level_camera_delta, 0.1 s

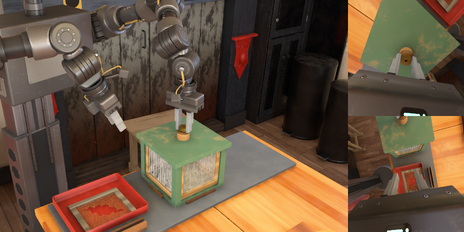R -150 518 950, 34 91 25, 59 0 -81, 40. L 43 590 1064, 0 100 0, -84 0 54, 27. Base. Camera 1714, 1 46 89, 100 -2 0

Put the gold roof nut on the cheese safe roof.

R500501499500500500500 L500502499500559500473 B500500500
